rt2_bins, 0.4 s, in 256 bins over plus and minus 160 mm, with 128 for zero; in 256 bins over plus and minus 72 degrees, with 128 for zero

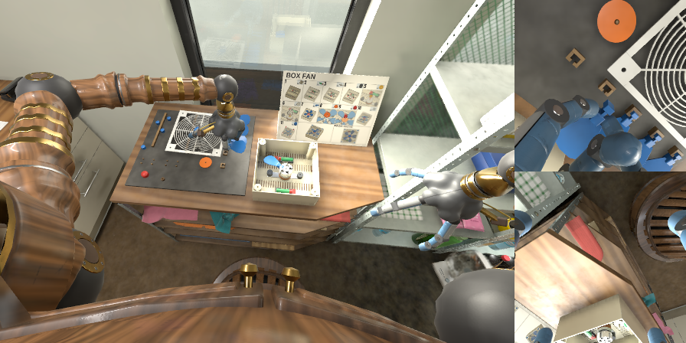R 366 -419 213, 9 15 -99, -25 96 12, 195, tips 0 -110 179, 109 0 179, 0 109 179, -109 0 179. L 638 183 90, 0 9 -100, -1 100 9, 106, tips 0 151 152, 15 -1 181, 0 26 114, -15 0 182. Base. Head 6 60. Camera 101 6 821, 49 5 -87, 10 -100 0

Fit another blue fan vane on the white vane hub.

0 128 128 128 128 128 128 0 128 128 128 128 128 128 128 128 128 128 128 128 108 58 155 126 129 131 117 128 128 128 128 128 128 128 128 128 128 128 128 128 128 128 128 128
